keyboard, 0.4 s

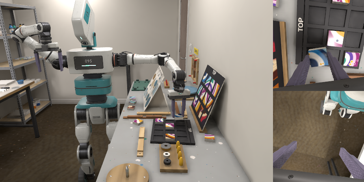R -558 265 1326, 0 100 0, 100 0 2, 128. L 243 564 1223, -1 100 0, -99 -1 -10, 50. Base. Camera 633, -1 31 95, 100 4 0

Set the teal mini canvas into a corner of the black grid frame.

L> d13 f20 w7 e12 x6
